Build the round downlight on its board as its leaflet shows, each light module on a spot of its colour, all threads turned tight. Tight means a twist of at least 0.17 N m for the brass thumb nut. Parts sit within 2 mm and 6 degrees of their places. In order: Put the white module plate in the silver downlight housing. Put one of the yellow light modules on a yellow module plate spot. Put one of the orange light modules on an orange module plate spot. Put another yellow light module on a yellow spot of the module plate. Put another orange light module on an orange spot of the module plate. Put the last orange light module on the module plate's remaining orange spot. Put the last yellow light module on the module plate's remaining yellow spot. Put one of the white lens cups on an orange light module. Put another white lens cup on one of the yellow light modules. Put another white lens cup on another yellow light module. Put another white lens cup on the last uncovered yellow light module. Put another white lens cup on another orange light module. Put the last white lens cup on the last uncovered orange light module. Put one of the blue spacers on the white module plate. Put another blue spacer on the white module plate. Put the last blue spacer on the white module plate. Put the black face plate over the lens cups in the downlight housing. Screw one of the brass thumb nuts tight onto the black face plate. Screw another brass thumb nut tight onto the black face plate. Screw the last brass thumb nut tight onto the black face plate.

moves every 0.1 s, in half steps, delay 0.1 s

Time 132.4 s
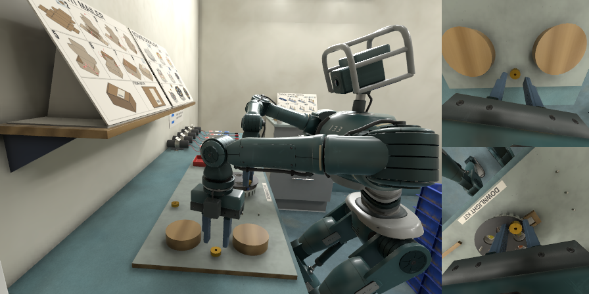C514 R527584441500600500465500406031e543519515 L500587365500600500595500469035e566523331

R500500500502390501500
R501502498500390500500
R500502500501406498483
R500500500500482500500
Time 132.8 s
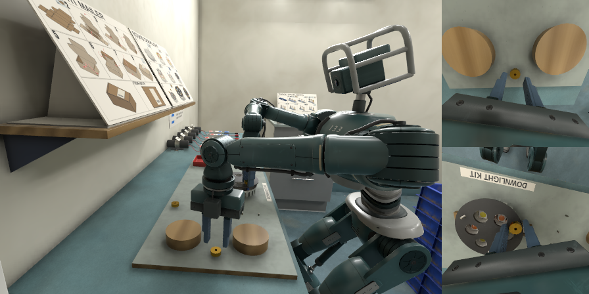C514 R527584441500600500546500411031e542523515 L500587365500600500595500469035e566523331

R500500500500562500500e504486498
R500498500500600500500
R500498500500608500500
R500498500499608502500
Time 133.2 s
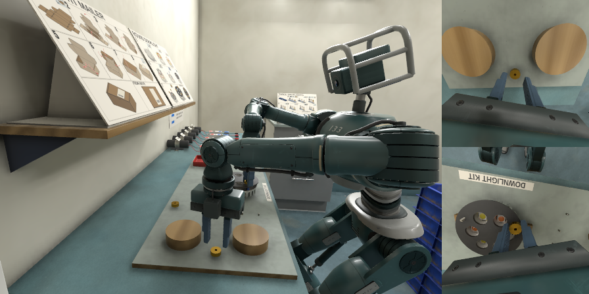C514 R527584441500600500523500403024e542522514 L500587365500600500595500469035e566524331

R499498502499610502500
R499498502500608500500e507474495
R499498502500608500500
R499498502499610502500
